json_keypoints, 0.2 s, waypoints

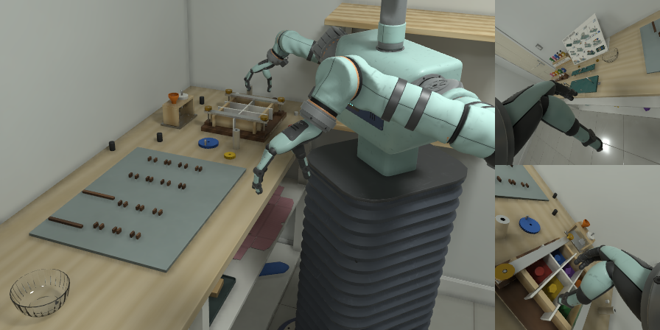R 72 -611 156, -1 -1 -100, 80 -60 0, 60, tips 12 3 104, 20 75 105, 5 75 105. L 483 315 361, 0 0 -100, -100 0 0, 81, tips 13 10 103, 18 -89 104, 3 -90 105. Base. Camera 886 1017 828, -38 -79 -48, -91 42 2
{"right": {"points": [72.8, -610.6, 275.6, 40.2, -587.4, 155.6, 103.7, -635.4, 155.5], "thumb": [12.2, 2.8, 104.3], "index": [20.5, 75.0, 104.8], "middle": [5.0, 75.2, 105.0]}, "left": {"points": [483.4, 315.5, 481.4, 433.1, 315.3, 361.4, 533.7, 315.5, 361.4], "thumb": [12.7, 10.3, 103.3], "index": [17.8, -89.0, 104.3], "middle": [3.4, -89.5, 105.3]}, "base": [0.0, 0.0, 0.000]}

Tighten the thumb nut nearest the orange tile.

{"right": {"points": [73.1, -608.7, 275.7, 40.2, -585.1, 155.9, 104.3, -632.7, 155.5], "thumb": [12.2, 2.6, 104.2], "index": [20.5, 75.2, 104.8], "middle": [5.0, 75.4, 105.0]}, "left": {"points": [484.2, 314.5, 481.3, 433.8, 314.2, 361.3, 534.4, 314.3, 361.2]}, "base": [0.0, 0.3, 0.000]}
